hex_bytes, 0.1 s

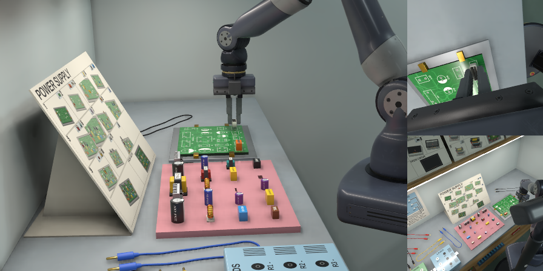R 71 411 1512, -1 100 -1, 100 1 1, 12. Camera 453, -1 29 96, 100 3 0

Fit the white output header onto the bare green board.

8037FE818800800800FFF
